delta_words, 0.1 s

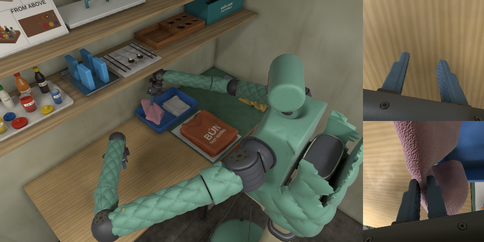R -194 1200 1375, -26 93 -27, 65 38 66, 11. L -330 1258 913, 0 100 1, -40 -1 92, 39. Base. Camera 1440, 0 71 71, 100 0 0

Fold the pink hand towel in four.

R left 4 down 14 away 35 tipnear 3 tipleft 3 close 5 L right 0 B500500500
